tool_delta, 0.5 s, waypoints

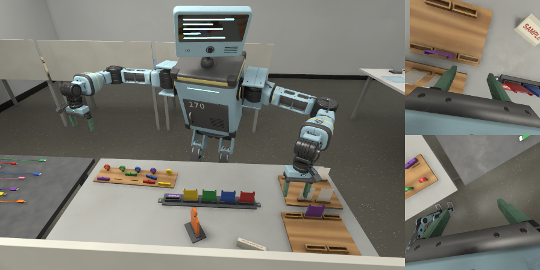R -649 618 1018, 0 100 0, -95 0 33, 110. L 384 684 606, -2 99 -17, -100 -1 5, 70. Base. Camera 816, 0 55 83, 100 -1 0

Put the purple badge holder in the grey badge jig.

R500500500 L518406519501481500500 B500500500
